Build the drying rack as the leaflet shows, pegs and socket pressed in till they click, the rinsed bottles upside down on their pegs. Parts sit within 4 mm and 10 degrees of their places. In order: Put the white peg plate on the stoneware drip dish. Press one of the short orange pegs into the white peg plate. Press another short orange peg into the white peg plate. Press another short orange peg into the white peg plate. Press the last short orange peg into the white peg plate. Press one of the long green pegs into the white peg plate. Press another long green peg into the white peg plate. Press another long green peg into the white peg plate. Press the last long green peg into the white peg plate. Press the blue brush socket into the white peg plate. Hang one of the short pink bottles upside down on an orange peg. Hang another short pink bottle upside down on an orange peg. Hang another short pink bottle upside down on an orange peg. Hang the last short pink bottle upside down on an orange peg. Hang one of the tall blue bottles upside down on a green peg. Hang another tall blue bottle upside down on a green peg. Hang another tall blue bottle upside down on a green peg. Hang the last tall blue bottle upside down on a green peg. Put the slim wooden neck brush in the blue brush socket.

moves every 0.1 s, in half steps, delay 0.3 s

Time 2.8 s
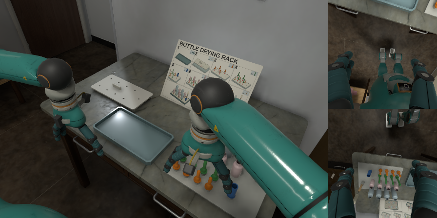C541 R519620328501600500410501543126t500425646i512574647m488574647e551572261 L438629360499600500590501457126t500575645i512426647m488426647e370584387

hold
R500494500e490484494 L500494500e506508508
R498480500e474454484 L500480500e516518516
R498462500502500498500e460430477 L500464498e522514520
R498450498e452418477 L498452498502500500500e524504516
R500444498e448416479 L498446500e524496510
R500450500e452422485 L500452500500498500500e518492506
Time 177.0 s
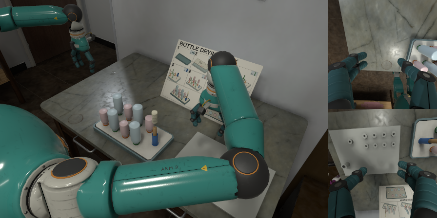C541 R537636386500600500420500560069t500456646i512543647m488543647e537593313 L412636479500600500580500440070t500544646i512457646m488457647e341579454

done
